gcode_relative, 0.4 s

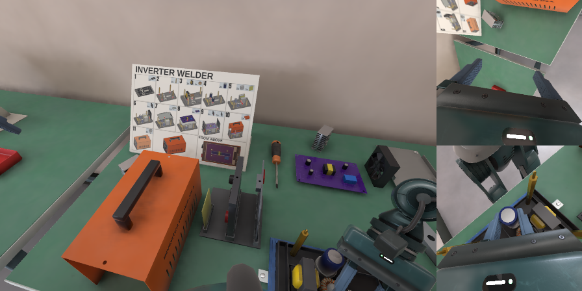R 213 -196 879, -56 42 -72, 60 80 0, 33. L 308 407 1067, 43 -1 -90, -89 17 -42, 110. Base. Head 6 41. Camera 113 9 1299, 75 8 -65, 10 -99 0

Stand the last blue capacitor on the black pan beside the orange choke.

T1 G91 G1 X-0.9 Y1.6 Z-16.1 A0.0 B0.5 C-0.5 S0.4
